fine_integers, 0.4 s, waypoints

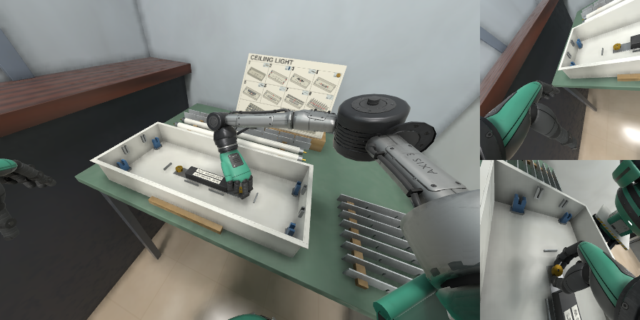R 471 -159 23, 0 0 -100, -98 -21 0, 22, tips 15 29 125, 24 66 126, 6 66 125, -10 40 66, -22 39 60. L 461 285 141, 0 0 -100, -100 0 0, 96, tips 15 12 123, 21 -106 124, 4 -106 125, -13 -107 122, -28 -104 102. Base. Head -19 31. Camera 164 -29 434, 70 -28 -65, -32 -95 6
47121,-15867,2336,24402,-19773,59,2163,1520,2909,12484,2422,6578,12575,614,6567,12543,-979,3999,6596,-2152,3867,5992,46059,28502,14119,22220,-22203,-13,9600,1504,1199,12309,2111,-10567,12423,399,-10621,12530,-1255,-10690,12154,-2815,-10437,10222,0,0,0,-3315,5421

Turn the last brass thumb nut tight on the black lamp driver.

47068,-16000,2152,15934,-27069,55,272,1727,4730,11849,2241,5569,12237,620,5719,12165,-979,3999,6296,-2052,3867,5692,46052,28496,14125,22220,-22204,-15,9600,1502,1198,12309,2112,-10567,12423,399,-10621,12530,-1257,-10690,12154,-2816,-10437,10222,-5,1,0,-3324,5425
